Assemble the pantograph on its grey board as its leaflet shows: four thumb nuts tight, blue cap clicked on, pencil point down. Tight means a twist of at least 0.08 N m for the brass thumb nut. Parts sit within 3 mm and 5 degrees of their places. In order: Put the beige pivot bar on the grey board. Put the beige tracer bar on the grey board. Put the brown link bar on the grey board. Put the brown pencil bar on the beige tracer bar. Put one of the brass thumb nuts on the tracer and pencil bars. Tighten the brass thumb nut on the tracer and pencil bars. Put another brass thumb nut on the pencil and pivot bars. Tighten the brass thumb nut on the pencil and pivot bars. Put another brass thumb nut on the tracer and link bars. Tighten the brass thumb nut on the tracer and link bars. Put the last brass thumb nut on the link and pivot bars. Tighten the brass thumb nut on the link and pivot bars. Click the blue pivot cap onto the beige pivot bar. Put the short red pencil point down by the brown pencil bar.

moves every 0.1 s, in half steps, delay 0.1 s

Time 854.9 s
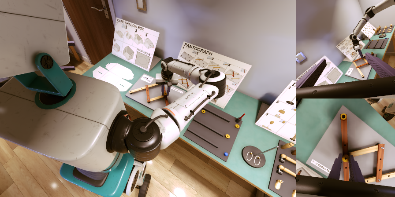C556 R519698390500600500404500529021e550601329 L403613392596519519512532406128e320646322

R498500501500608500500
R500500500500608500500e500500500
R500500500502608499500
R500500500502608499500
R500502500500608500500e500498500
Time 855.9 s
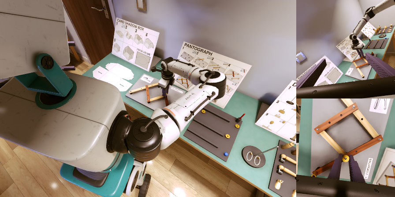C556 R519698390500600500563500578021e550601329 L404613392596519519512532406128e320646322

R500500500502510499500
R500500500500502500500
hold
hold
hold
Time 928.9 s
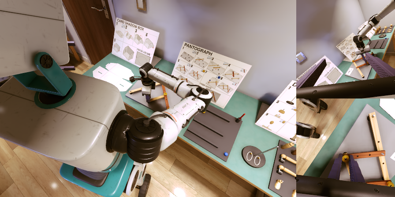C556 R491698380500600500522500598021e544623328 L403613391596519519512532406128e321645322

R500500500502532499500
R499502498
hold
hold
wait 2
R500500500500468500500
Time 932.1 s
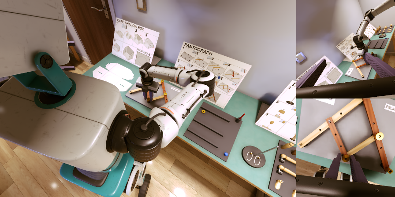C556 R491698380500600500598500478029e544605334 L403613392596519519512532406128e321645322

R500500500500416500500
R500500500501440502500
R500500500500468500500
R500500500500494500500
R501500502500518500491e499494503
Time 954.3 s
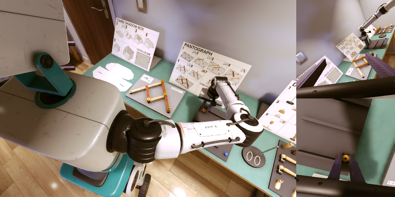C556 R579702360500600500413500549021e567609290 L404613392596519519512532406128e321646322

R466482517500466500500
R453492523498452501500
R448494527498442501500
R443494531500438500500
R443494531500438500500
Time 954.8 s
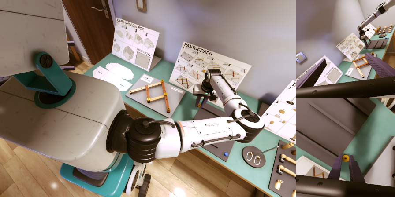C556 R568696365500600500401500512021e566607293 L403613392596519519512532406128e321645322

R442492529501438502500
R442492529501438502500e493498530
R443494531500438500500e490498535
R441494532500438500500e488500535
R440494530500438500500
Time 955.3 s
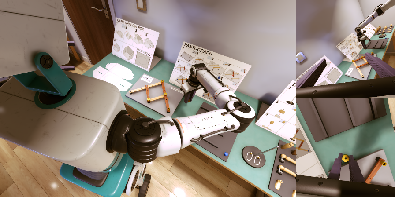C556 R552694374500600500412500453021e564608302 L403613391596519519512532406128e321645322

R442494529500438500500
R443494531500438500500
R443494531500438500500
R442494529501438502500
R442492529501438502500
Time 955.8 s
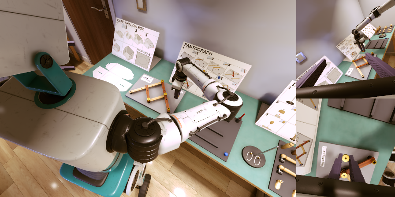C556 R536692382500600499455500411021e559609313 L403613392596519519512532406128e321645322

R443492531502438499500e477492541
R443494531502436499500
R440494530500436500500
R442494529500438500500
R443492531500438500500
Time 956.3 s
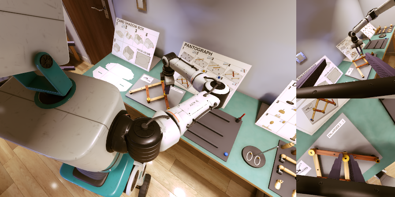C556 R519690390500600500515500401021e552608325 L403613392596519519512532406128e321645322

R443492531501438502500
R442494529503438501500
R442494529502438499500
R443494531500438500500e455494542
R443494531500438500500e454490540
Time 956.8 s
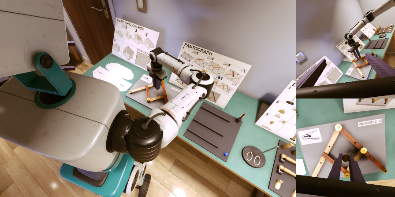C556 R503688399500600500569500427021e542609336 L404613391596519519512532406128e321645322

R446494528502440499500
R451494524502446499500
R462502519501460502500
R473512515501472502500
R486528509500484500500
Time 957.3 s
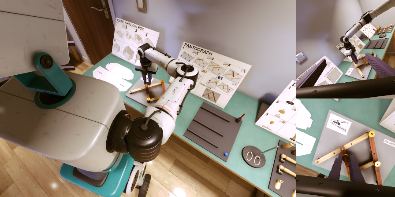C556 R489687406500600500596500471021e530608344 L403613392596519519512532406128e321646322

R494536502
R500524500
hold
hold
hold
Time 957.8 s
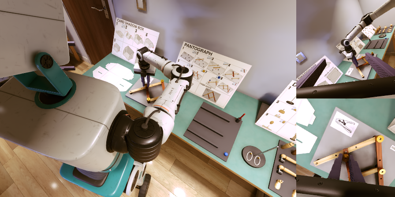C556 R487694407500600500598500478021e527611345 L403613391596519519512532406128e321646322

R501502502500492500500
R499504504500484500500
R500506506500476500500
R503506510500468500500
R504506511500468500500
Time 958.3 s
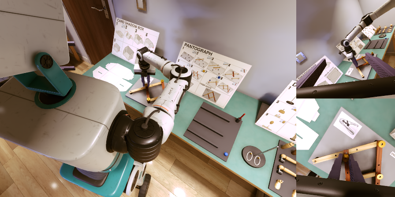C556 R487694408500600500600500493021e526611346 L403613392596519519512532406128e321646322

R501506510500472500500
R500506506502480499500
R501504502502490499500
R500506500
R500510500
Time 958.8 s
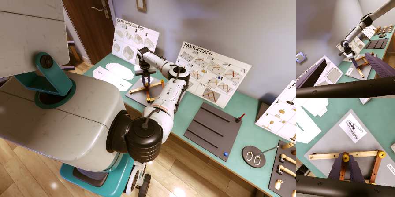C556 R488696410500600501599500512021e525612346 L403613391596519519512532406128e321646322

R500510500
R500508500
hold
hold
R500502500500518500500e499496503
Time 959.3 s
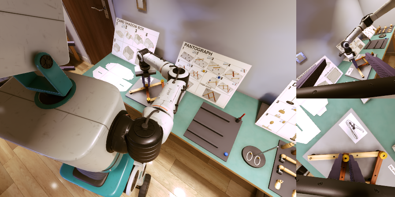C556 R488698410500600501599500512021e524613346 L403613391596519519512532406128e321646322

R500502500500542500500
R500502500500572500500
R500502500500596500500
R500502500500606500500e498502501
R500502500500608500500
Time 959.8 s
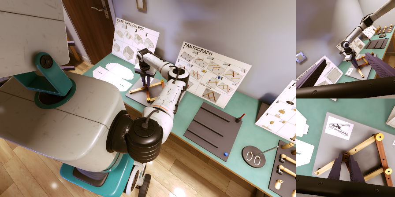C556 R488698410500600501588500452021e524613346 L403613391596519519512532406128e321646322

R500502500498608501500
R500504500498608501500
R500504500500608500500e499504498
R500504500500608500500
R501504502500608500500
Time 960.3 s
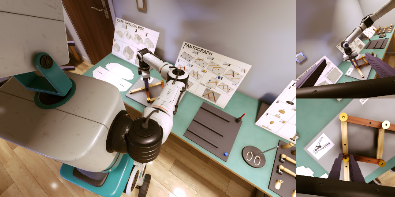C556 R488698410500600500492500400021e523615346 L403613391596519519512532406128e321646322

R501504502500608500500
R501504502500608500500e499504498
R501504502500608500500
R500504500500608500500
R500504500500608500500
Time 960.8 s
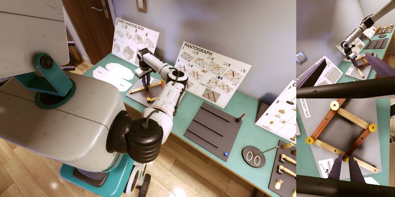C556 R488698410500600500415500447021e523616346 L403613391596519519512532406128e320646322

R500504500500608500500e497506499
R500504500500608500500
R502504499500608500500
R502504499500608500500
R500504500500608500500e501508496
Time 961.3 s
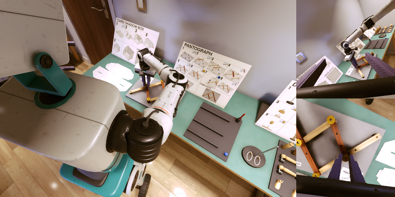C556 R488698410500600500412500547021e523619345 L403613391596519519512532406128e321645322

R500504500500608500500
R500504500500608500500
R500504500500608500500
R500504500500608500500e499508496
R500504500500604500510
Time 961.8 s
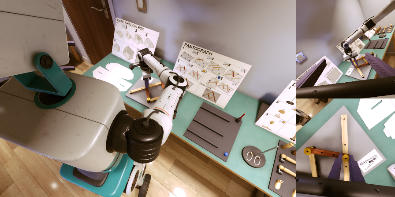C556 R488698410500600500496500600021e522622344 L403613391596519519512532406128e321646322

R500504500500584500508
R500504500500560500500
R500502500500532500500
hold
hold
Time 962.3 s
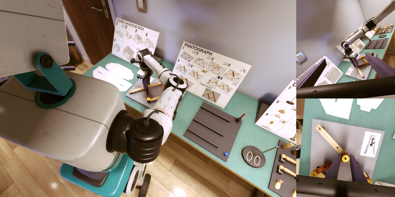C556 R488698410500600500552500585029e521624343 L403613391596519519512532406128e321645322

hold
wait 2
R500500500500462500500
R500500500500422500500e505488503
R500500500500402500500
R500500500500394500500
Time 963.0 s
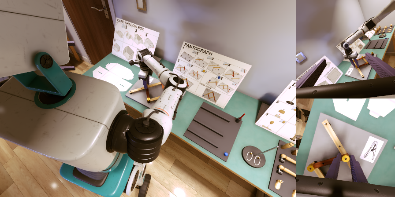C556 R488698410500600500525500597029e522622344 L403613392596519519512532406128e321646322

R500500500500392500500
R500498500500394500500e505486503
R500498500500394500500
R500500500500392500500
R500500500500392500500
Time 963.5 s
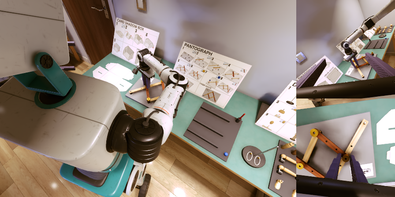C556 R488698410500600500430500571029e523620344 L403613392596519519512532406128e321646322

R500500500500392500500e503486503
R500500500500392500500
R500500500500392500500
R500500500500392500500
R503500501500392500500
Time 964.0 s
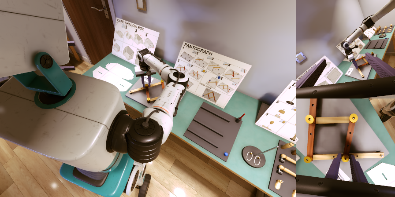C556 R488698410500600500403500475029e523617345 L403613392596519519512532406128e321646322

R503500501499392498500e499488504
R500500500500392500500
R497500499500392500500
R500500500500394500500
R500500500500392500500e501490502
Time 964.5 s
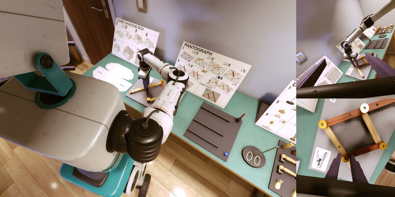C556 R488698410500600500483500401029e523615346 L403613392596519519512532406128e320646322

R498500501500392500500
R498498501500392500500
R500500500500392500500
R500500500500392500500e503490501
R500500500500396500487
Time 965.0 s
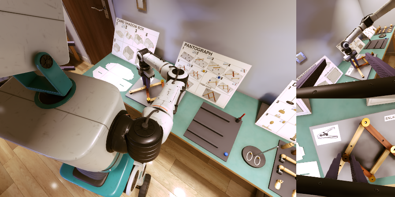C556 R488698410500600500569500428029e523614346 L403613392596519519512532406128e321646322

R501498502500416500500
R500500500500440500500
R500500500501468502500
R500500500500494500500
R500500500500518500500
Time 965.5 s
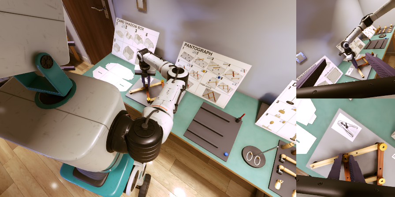C556 R488698410500600500599500489022e524613346 L403613392596519519512532406128e320646322

R500500500500540500492
R500500500500572500500e500498500
R500500500500596500500
R500500500500606500500
R500502500500608500500
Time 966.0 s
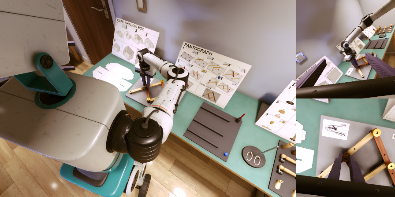C556 R488698410500600500574500433022e523614346 L403613392596519519512532406128e320646322

R500502500500608500500e498502501
R500502500500608500500
R500502500500608500500
R500502500500608500500
R500502500500608500500
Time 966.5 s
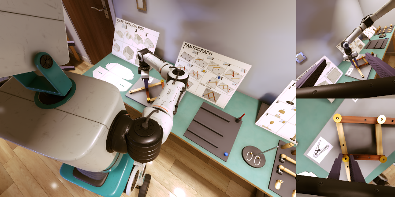C556 R488698410500600500479500402022e523616346 L403613391596519519512532406128e321646322

R500502500500608500500e500502500
R500502500500608500500
R500502500500608500500
R500502500500608500500
R500502500500608500500e499506498
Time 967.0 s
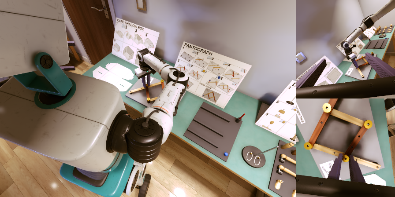C556 R488698410500600500409500459022e523617345 L403613391596519519512532406128e321646322

R500502500500608500500
R500502500500608500500
R500502500500608500500
R500502500500608500500e496506501
R500502500500608500500
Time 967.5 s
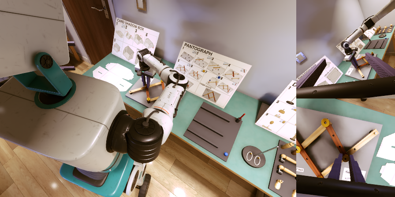C556 R488698410500600500419500559022e523620344 L403613391596519519512532406128e321646322

R500502500500606500500
R500502500500606500500
R500502500500608500500e497508497
R500502500500608500500
R500502500500604500510
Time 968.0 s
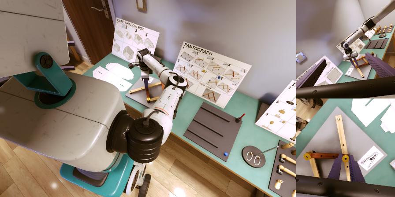C556 R488698410500600500509500600022e522622344 L403613391596519519512532406128e321645322

R500502500500586500507
R500502500500560500500e499504498
R500502500500532500500
hold
R500500500
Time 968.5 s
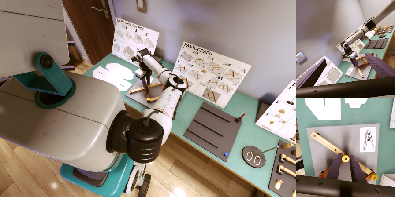C556 R488698410500600500571500571029e521624343 L403613391596519519512532406128e321646322

hold
hold
hold
R500500500500472500500
R500500500500440500500
R500498500501416502500
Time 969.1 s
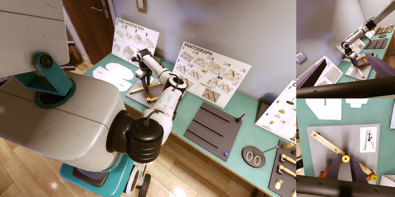C556 R488699410500600500564500577029e521624343 L403613392596519519512532406128e321646322

R500498500500400500500e506486504
R500500500500394500500
R498500501498392501500
R500500500500392500500
R500500500500392500500e503486503
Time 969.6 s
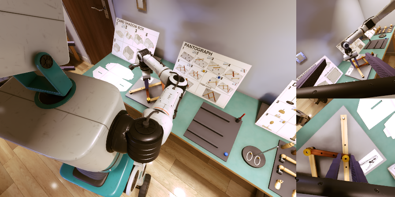C556 R488698410500600500476500597029e522621344 L403613392596519519512532406128e321646322

R502500499500392500500
R500500500500392500500
R500500500500392500500
R500500500500392500500
R500500500500392500500e500488506
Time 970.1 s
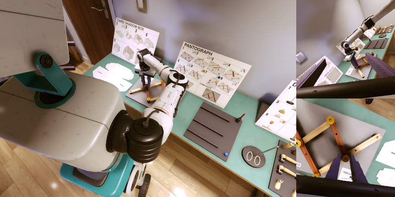C556 R488698410500600500404500528029e523619345 L403613392596519519512532406128e321645322

R500500500500392500500
R500498500500392500500
R500500500500392500500
R500500500500394500500e499488504
R500500500500394500500
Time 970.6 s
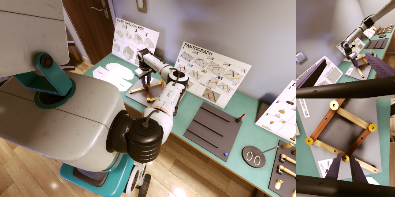C556 R488698410500600500428500431029e523617345 L403613391596519519512532406128e321645322

R501498502500392500500
R500500500500392500500
R500500500502392499500
R500500500502392499500e503490503
R500500500500392500500
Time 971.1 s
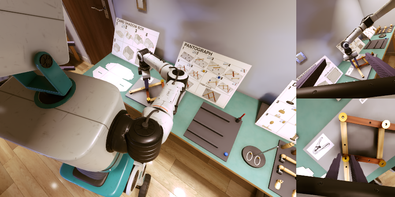C556 R488698410500600500523500403029e523615346 L403613392596519519512532406128e321645322

R500500500500392500500
R500500500500392500500
R500498500500396500488e501492502
R500500500500416500500
R500500500500440500500
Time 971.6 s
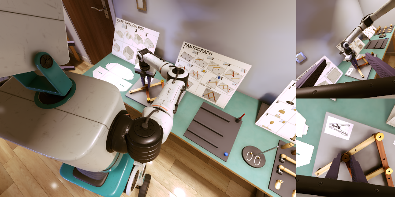C556 R488698410500600500597500477029e523613347 L403613392596519519512532406128e321645322

R500500500500468500500
R500500500500494500500
R500500500500518500500
R500500500500540500500
R500500500500570500491e500498500
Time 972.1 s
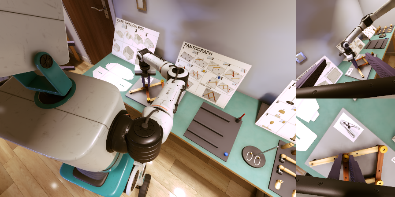C556 R488698410500600500600500491022e523613346 L403613392596519519512532406128e321645322

R500500500500596500500
R500500500500606500500
R500500500500608500500
R500500500500608500500e500502500
R500500500500608500500
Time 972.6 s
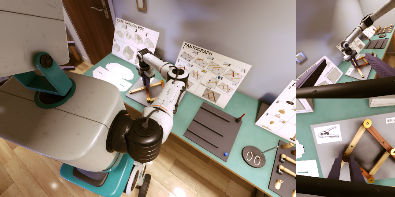C556 R488698410500600500557500418022e523614346 L403613392596519519512532406128e321645322

R500500500500608500500
R500500500500608500500
R500500500500608500500e500500500
R500500500500608500500
R500500500500608500500
